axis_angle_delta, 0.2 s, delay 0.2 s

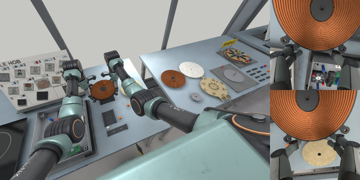R 636 -85 950, -1 5 -100, 99 -12 -1, 73, tips 0 -46 146, 12 46 147, -12 42 146. L 635 98 950, 0 -4 -100, -99 -12 0, 72, tips 0 44 146, 12 -48 147, -12 -43 146. Base. Head -22 52. Camera 126 -28 1536, 57 -23 -79, -37 -93 0

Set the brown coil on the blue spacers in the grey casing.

right position: 0.1 0.1 0.1; rotation: 0.99 0.06 0.13 0.5; gripper: 7.1; thumb: 0.0 0.1 0.0; index: 0.0 -0.4 0.0; middle: 0.0 0.0 0.0
left position: 0.1 -0.6 0.1; rotation: -0.93 -0.20 -0.30 0.4; gripper: 6.9; thumb: 0.0 -0.2 0.0; index: 0.0 0.4 0.0; middle: 0.0 0.0 0.0
base: -0.5 1.1 0.0
